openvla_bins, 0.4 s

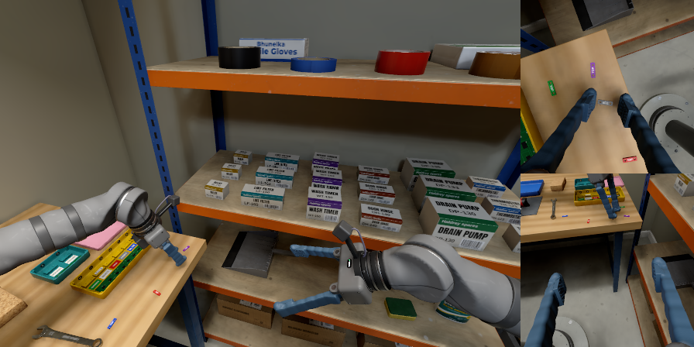R 64 221 515, -78 30 55, 32 -57 76, 124. L -251 243 718, 22 70 67, 71 36 -61, 32. Camera 602, 0 -87 -50

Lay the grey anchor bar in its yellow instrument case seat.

128 128 128 128 128 128 255 127 133 131 128 128 128 54
